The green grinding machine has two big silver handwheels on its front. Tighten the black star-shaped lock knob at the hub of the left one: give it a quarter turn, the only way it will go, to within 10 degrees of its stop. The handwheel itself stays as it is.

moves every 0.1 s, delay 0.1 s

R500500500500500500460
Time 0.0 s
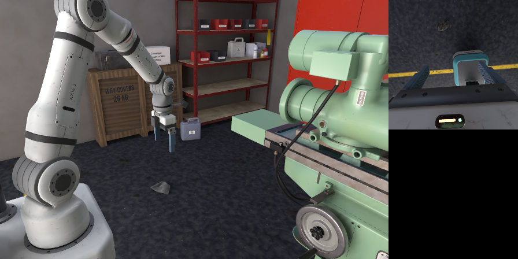C523 R472613481500600499555499417110e436495421

R505503495501501499460
R513508486503504497460
R522515476505506494465
R530520469506508492500
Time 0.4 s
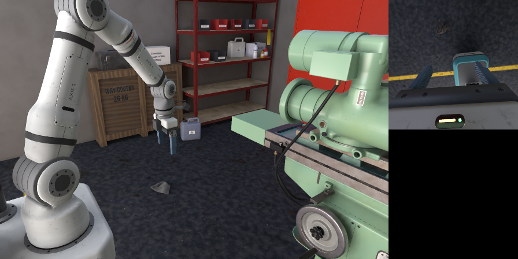C523 R477617476504600503551501414085e438494418

R535522466507510491500
R538522465508511491500
R539522465508511491500
R539522466508511492500
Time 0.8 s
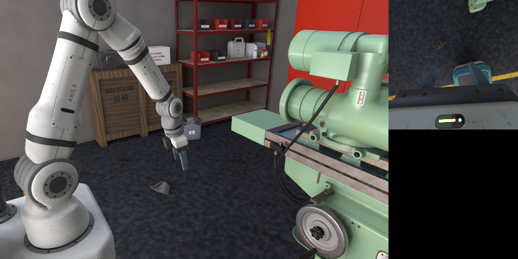C523 R493627461518597513538505408068e444495415

R540522467508511492500
R542521468509511491500
R543521469510511491500
R544521470510510492500
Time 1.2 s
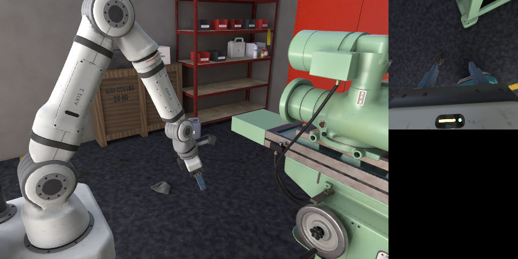C523 R510636448532592522524515404068e457499413

R547520470511510491500
R548519471512510490500
R548519473512510490500
R548519475512509489500
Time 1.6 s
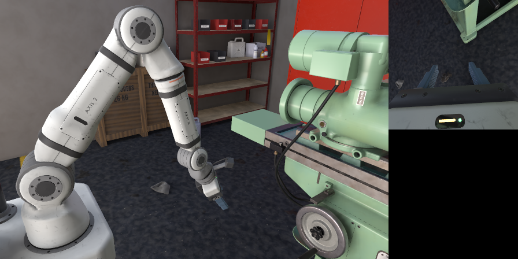C523 R530645437547582532513530405068e475509407

R548519476513508488500
R547518477513507488500
R547516479513506488500
R547515481513505487500
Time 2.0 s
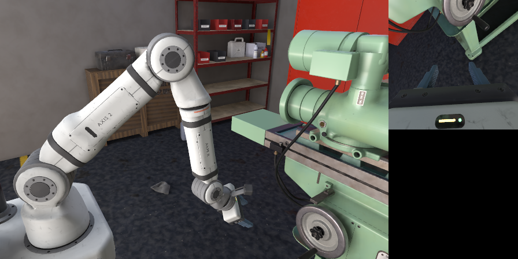C523 R550653427563566541509546412068e492524399

R545514483513504486500
R543513484513504485500
R542512486513503485500
R541511487512501485500
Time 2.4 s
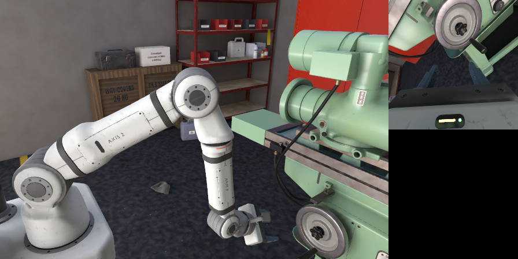C523 R569658421577543548516560421068e505542391

R539510488511500484500
R536509490510500483500
R532507492509500484500
R528506493508499486500
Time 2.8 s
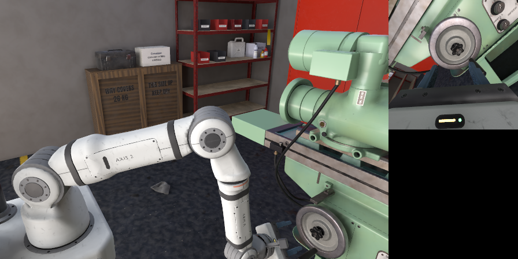C523 R585662417584516553531566431068e513563385

R522504494507499488500
R515503496505499490500
R509501498502499494500
hold
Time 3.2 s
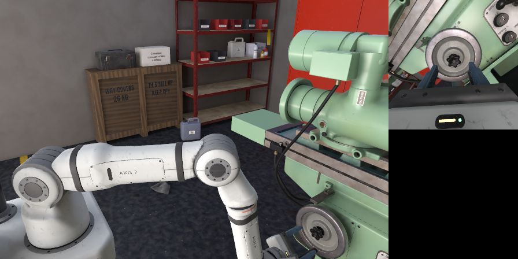C523 R592664415584500555541566437068e515575382

hold
R500501501
R505502506
R510503511501499500500
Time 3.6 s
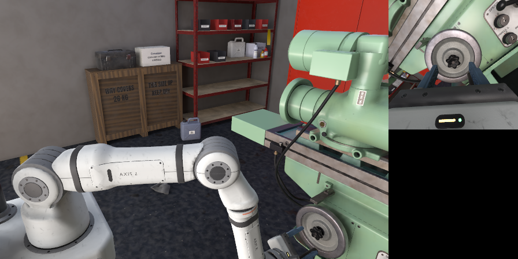C523 R593664416584500555541566437068e515576383

R516504515
R519504517500499500500
R518503517
R516501514
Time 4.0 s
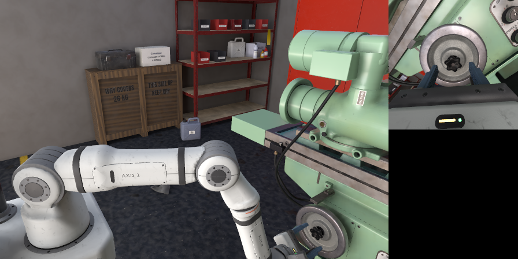C523 R601666423583500556542566438068e515581388

R513500510
R509500506500500500467
R505500503
hold
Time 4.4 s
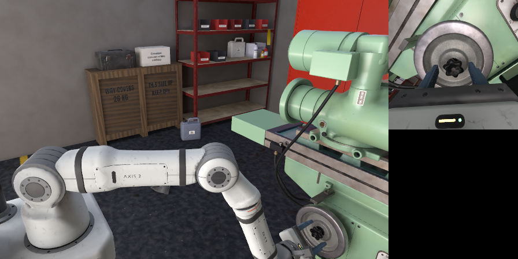C523 R605666426583500556542566438056e515583390

R501499501
hold
hold
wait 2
R500499501492500495500
